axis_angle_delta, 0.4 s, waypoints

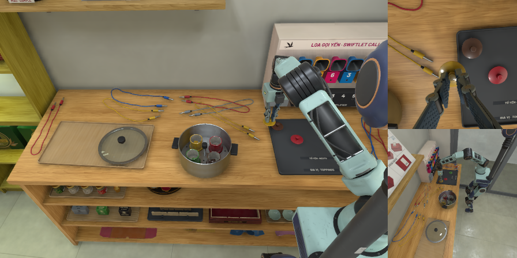R 584 156 114, 1 -1 -100, 20 -98 1, 15. Base. Camera -319 443 1006, 68 4 -73, 3 -100 -3

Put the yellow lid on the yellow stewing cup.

position: -3.8 13.9 3.6; rotation: 0.35 0.80 0.49 0.3; gripper: 1.2
base: 0.0 0.0 0.0
